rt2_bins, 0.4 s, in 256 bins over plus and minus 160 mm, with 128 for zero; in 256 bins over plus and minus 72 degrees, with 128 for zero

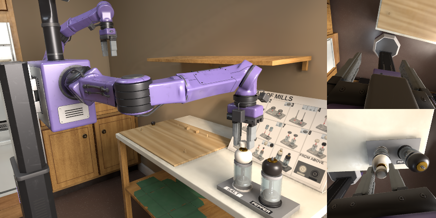R 419 -625 173, 0 0 -100, 9 -100 0, 35. L 351 150 456, 0 0 -100, 0 -100 0, 94. Base. Camera -198 -1058 475, 57 79 -24, 80 -60 -5

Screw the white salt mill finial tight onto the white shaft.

0 128 128 128 128 128 109 203 128 128 128 128 128 128 0 128 128 128
